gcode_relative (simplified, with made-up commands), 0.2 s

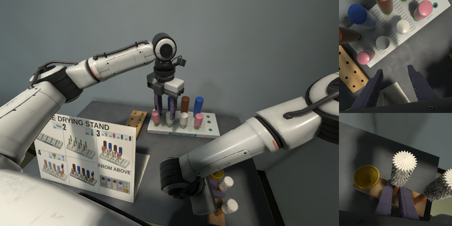R 313 -96 70, 27 -58 -77, -91 -42 0, 13. L 491 170 199, 0 0 -100, -26 -97 0, 58. Base. Head 20 44. Camera 147 28 560, 67 25 -70, 34 -94 0

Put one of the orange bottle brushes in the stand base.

T1 G91 G1 X0.2 Y-0.1 Z0.9 A0.0 B0.0 C0.0 S0.0
